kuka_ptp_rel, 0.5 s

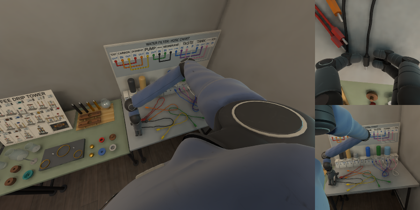R joints 68 37 -108 114 -68 -39 10, 574 -158 6, 17 -5 -98, -89 43 -17, 26, tips 0 -25 159, 15 23 160, -15 23 160. Torso joints 874. Base. Head -34 52. Camera 119 -49 903, 51 -35 -79, -57 -82 0

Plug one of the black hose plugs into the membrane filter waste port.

PTP_REL {A1 -0.09, A2 -0.02, A3 -0.34, A4 1.17, A5 0.24, A6 -0.44, A7 -2.25}
GRIP(26.2)
